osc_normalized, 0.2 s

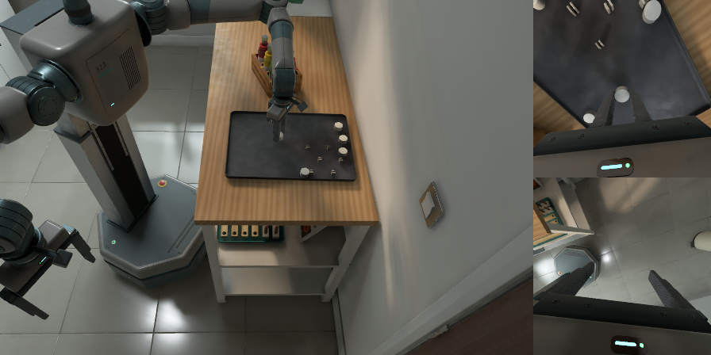R 415 -552 1150, 0 0 -100, 0 -100 0, 128. L 551 270 911, 0 0 -100, -5 -100 0, 32. Base. Camera 903 -629 1941, -24 54 -80, 89 45 4

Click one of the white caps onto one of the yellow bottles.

[0.000, 0.000, 0.000, 0.000, 0.000, 0.000, -1.00, -0.098, 0.197, 0.174, 0.000, 0.000, 0.000, 1.00, 0.000, 0.000, 0.000]
